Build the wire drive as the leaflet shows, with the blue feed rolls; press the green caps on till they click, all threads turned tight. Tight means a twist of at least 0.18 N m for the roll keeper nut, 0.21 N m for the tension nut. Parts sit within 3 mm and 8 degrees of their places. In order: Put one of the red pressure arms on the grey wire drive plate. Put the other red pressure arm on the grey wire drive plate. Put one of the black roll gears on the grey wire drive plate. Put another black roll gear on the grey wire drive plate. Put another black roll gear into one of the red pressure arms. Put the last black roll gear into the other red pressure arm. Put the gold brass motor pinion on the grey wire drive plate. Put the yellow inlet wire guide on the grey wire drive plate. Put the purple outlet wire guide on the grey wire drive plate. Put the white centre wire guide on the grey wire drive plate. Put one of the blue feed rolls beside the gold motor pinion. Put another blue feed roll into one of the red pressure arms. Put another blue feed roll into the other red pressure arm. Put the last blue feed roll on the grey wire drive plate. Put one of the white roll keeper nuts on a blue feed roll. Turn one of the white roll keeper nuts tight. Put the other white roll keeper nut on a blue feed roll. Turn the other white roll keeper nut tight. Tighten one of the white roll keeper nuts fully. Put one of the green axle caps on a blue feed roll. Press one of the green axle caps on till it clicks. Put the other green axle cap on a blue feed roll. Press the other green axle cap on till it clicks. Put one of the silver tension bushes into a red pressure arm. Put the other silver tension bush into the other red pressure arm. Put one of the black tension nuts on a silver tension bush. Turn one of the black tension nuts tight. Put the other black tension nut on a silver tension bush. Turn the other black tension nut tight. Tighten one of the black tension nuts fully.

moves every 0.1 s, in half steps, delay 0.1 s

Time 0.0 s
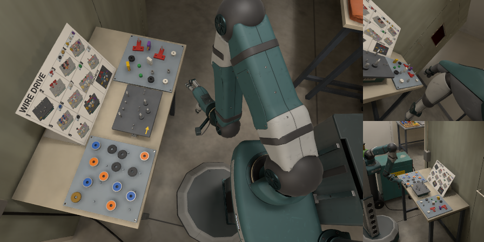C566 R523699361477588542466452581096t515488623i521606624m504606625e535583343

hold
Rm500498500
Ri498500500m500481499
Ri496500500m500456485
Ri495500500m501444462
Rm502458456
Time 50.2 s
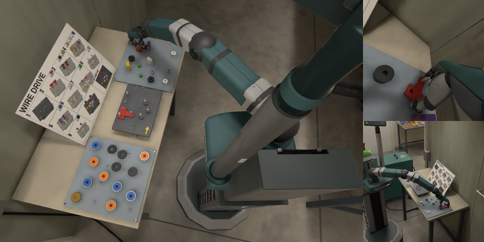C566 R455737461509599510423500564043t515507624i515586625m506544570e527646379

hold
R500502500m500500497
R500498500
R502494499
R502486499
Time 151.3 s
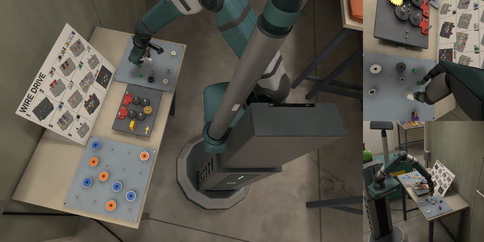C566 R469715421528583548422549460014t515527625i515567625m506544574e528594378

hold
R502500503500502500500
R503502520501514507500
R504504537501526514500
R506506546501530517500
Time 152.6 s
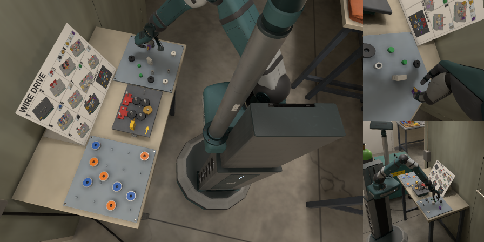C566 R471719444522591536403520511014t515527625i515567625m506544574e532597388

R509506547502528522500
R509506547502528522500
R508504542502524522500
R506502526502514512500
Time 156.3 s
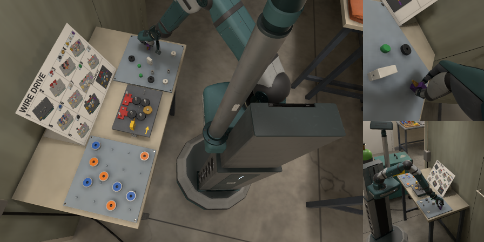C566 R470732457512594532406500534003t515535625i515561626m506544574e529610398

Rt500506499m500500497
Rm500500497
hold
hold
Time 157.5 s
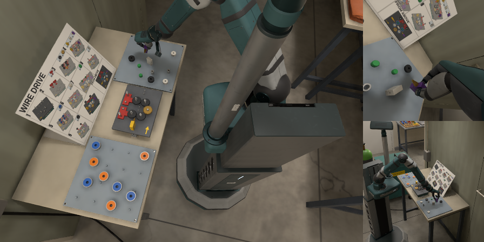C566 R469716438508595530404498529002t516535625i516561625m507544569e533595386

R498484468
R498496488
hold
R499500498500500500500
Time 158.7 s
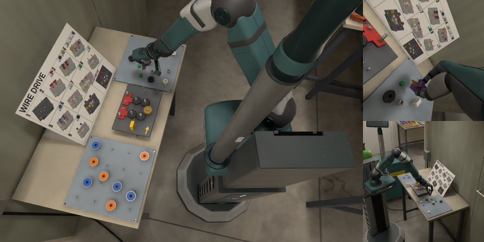C566 R469713409507596529404498528002t515535625i516561625m507544569e535590362

B445500500
B452500500
B462500500
B475500500
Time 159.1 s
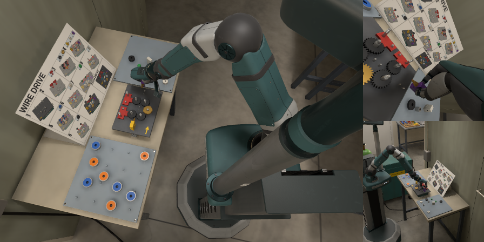C566 R470712386507596529404498528002t515535625i516561625m507544569e536590337

B489500500
hold
hold
R501500520502500499500 B500500500
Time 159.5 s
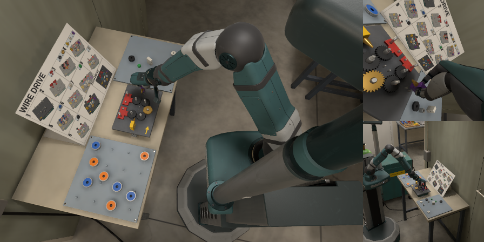C566 R470713382507596529404498528002t515535625i516561625m507544569e536590331

R500498538502502496500
R500500551502502496500
R499500554502502496500
R500500546502500496500
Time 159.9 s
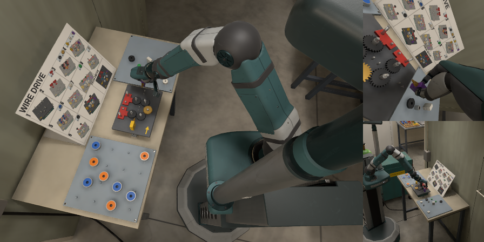C566 R469713391510595530404501529002t515535625i516561625m507544569e536592334

R501498537503500498500
R502498522502500499500
hold
hold
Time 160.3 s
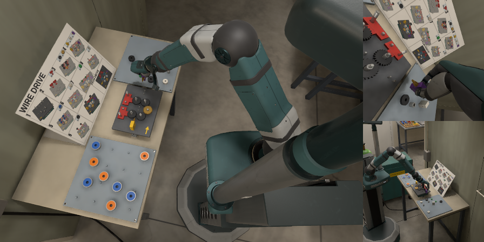C566 R470713397512594531405502530002t515535625i516561625m507544569e535595337

hold
hold
B499500500
R500500500 B490500500
B476500500
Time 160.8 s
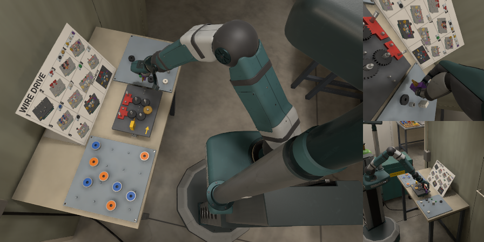C566 R470713397512594531405502530002t515535625i516561625m507544569e536595337

B466500500
B466500500
B476500500
hold
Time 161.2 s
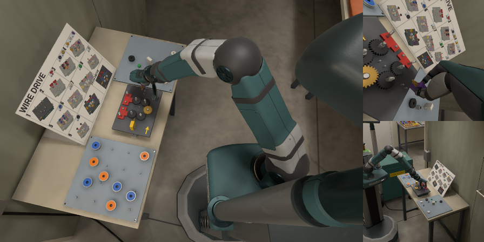C566 R470712384512594531405502530002t516535625i516561625m507544569e536595324

hold
hold
hold
hold
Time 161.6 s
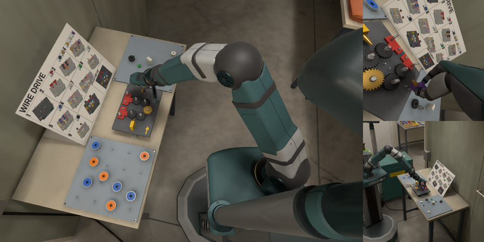C566 R470713383512594531405502530002t515535625i516561625m507544569e536595322

hold
hold
hold
R500502497
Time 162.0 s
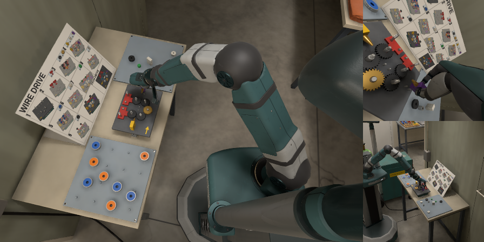C566 R470713382512594531405502530002t515535625i516561625m507544569e536595322

R501508494
R500508497
R500506497
R502506499
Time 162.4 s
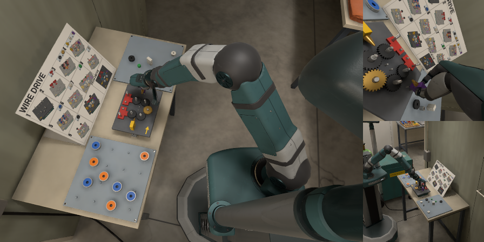C566 R470714382512594531405502530002t515535625i516561625m507544569e535595322

R500508500
R500508500
R500506500
Rt501506498i500496499m500500499
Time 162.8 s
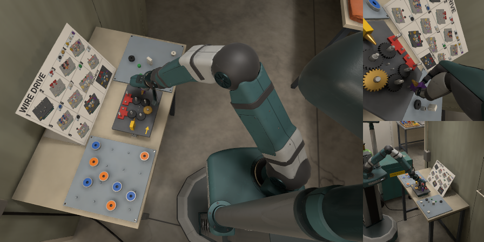C566 R470716381512594531405502530002t515535625i516561625m507544569e535596323

hold
hold
R502500499501500502500
R502500499502498503500
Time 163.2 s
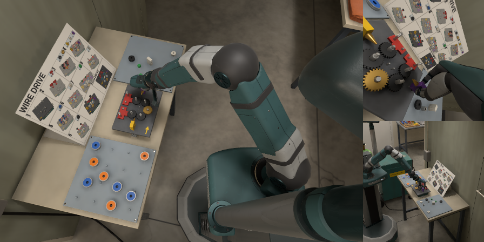C566 R470716381512594531405502530002t516536625i515561626m507544568e534596323

R502502499504498502500
R502508499
R502510499
R500510500
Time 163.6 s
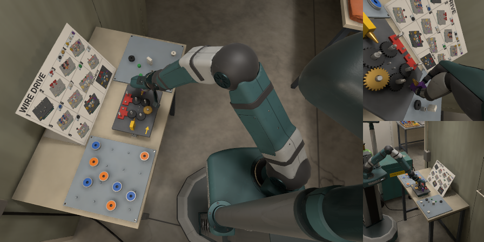C566 R470717381510594533404500529001t516536625i515561626m507544568e534597323

R500510500
R500510500
R500508500
R500504500
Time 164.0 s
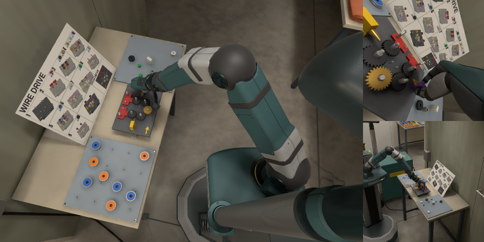C566 R470719381510594533404500529001t516536625i515561626m507544568e533598324

hold
hold
Rt500502499i501497499
Rt500499500i500499500
Rt500498500i500502500
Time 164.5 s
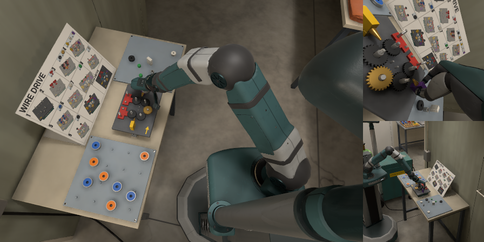C566 R470720381510594533404500529002t516536624i515561626m507544568e533598324

Rt500496500i499505500
Rt500496500
Rt500496500i500503500m500500501
Ri500499500m500500502
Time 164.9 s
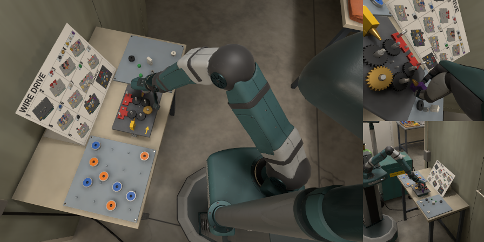C566 R470720381510594533404500529007t516532625i515565626m507544568e533598324

hold
Rt499499500m500500502
Rm500500502
Rm500500502
Rm500500502
Rm500500502
R502490499t500489500i500511500
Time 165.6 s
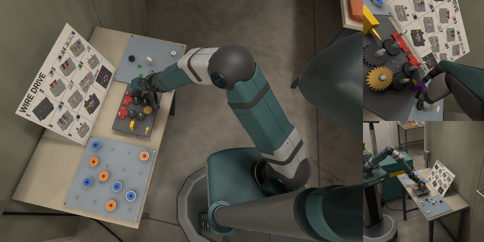C566 R470720381510594533404500529010t515530625i515564626m507544572e533598324

R502472499t500488500i500512500m499500502
R502464509497506502500
R504468525491518507500
R507482541487526510500
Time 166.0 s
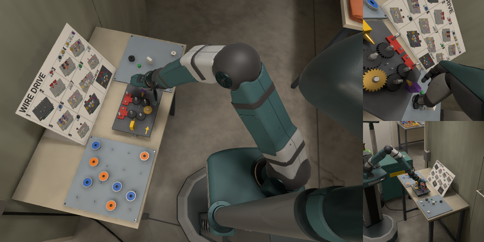C566 R470714383510595531405499532026t515519625i515576626m506544574e535596323

R509496547487528513500
R509504547487530513500
R510506548487530513500
R510508548488528514500
